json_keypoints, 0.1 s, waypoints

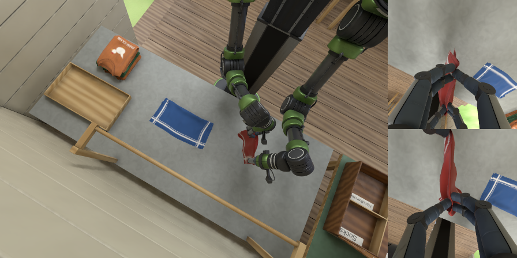R 467 138 274, 8 8 -99, 51 -86 -3, 0, tips 0 -10 144, 12 5 146, -12 5 145. L 575 199 274, -11 -3 -99, 51 -86 -3, 0, tips 0 8 145, 12 -3 146, -12 -4 147. Base. Camera 804 -46 1157, -23 -8 -97, -50 87 5
{"right": {"points": [458.0, 129.1, 393.4, 462.2, 146.9, 274.4, 472.3, 129.7, 273.9], "thumb": [0.0, -10.3, 143.7], "index": [11.5, 4.8, 146.0], "middle": [-11.5, 5.3, 144.6]}, "left": {"points": [588.1, 202.8, 393.3, 580.4, 190.7, 273.7, 570.2, 207.9, 274.3], "thumb": [0.0, 8.4, 144.6], "index": [11.5, -2.9, 145.8], "middle": [-11.5, -3.6, 146.6]}, "base": [0.0, 0.0, 0.000]}

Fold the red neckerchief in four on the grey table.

{"right": {"points": [457.5, 128.8, 392.7, 461.5, 147.0, 273.7, 471.9, 129.1, 273.2], "thumb": [0.0, 11.6, 131.7], "index": [11.5, -13.4, 136.2], "middle": [-11.5, -9.5, 137.4]}, "left": {"points": [588.4, 202.6, 393.7, 581.5, 190.9, 274.1, 571.4, 208.2, 274.7], "thumb": [0.0, -15.6, 130.6], "index": [11.5, 14.9, 136.1], "middle": [-11.5, 16.7, 135.3]}, "base": [0.3, -91.0, 0.002]}
